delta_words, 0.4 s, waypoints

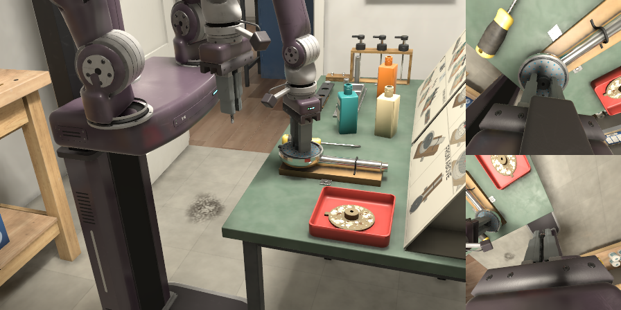R -27 326 846, 1 100 0, -60 0 -80, 10. L 126 508 1035, -1 100 1, 35 1 -94, 27. Base. Camera 577, -3 45 89, 100 7 0

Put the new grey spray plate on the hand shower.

R right 0 tipaway 0 close 10 L right 0 cw 1 close 10 B500500500
